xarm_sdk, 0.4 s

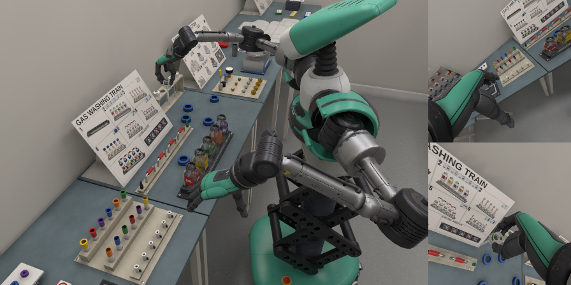R 589 -276 255, 0 -1 -100, 89 -45 1, 23, tips 15 29 124, 23 67 125, 6 67 125, -10 42 56, -22 42 51. L 378 433 298, -1 0 -100, -94 34 1, 96, tips 15 12 123, 21 -106 124, 4 -106 125, -13 -107 122, -28 -104 102. Base. Camera 375 967 908, 2 -79 -62, -100 -1 -2
right.set_servo_cartesian([588.9, -275.9, 254.9, 179.6, 0.3, 63.2])
right.set_gripper_position(205)
right.move_thumb(15.3, 28.8, 124.0)
right.move_index(23.3, 67.2, 125.4)
right.move_middle(5.6, 66.8, 124.7)
right.move_ring(-10.0, 42.0, 56.2)
right.move_little(-22.0, 42.1, 50.9)
left.set_servo_cartesian([377.6, 432.6, 298.4, 179.6, -0.3, -109.8])
left.set_gripper_position(850)
left.move_thumb(15.1, 12.0, 123.1)
left.move_index(21.1, -105.7, 124.2)
left.move_middle(4.0, -106.3, 125.3)
left.move_ring(-12.5, -106.8, 121.6)
left.move_little(-28.1, -104.4, 102.2)
base.move(0.0, 0.0, 0.0)

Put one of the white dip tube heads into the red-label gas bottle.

right.set_servo_cartesian([556.7, -174.0, 257.0, 179.8, 0.3, 59.9])
right.set_gripper_position(73)
right.move_thumb(16.2, 41.5, 120.3)
right.move_index(22.6, 60.9, 123.3)
right.move_middle(5.5, 60.4, 122.2)
right.move_ring(-10.1, 42.2, 56.1)
right.move_little(-21.6, 42.1, 50.8)
left.set_servo_cartesian([377.5, 432.7, 298.1, 179.6, -0.4, -109.8])
base.move(0.1, -0.1, 0.0)
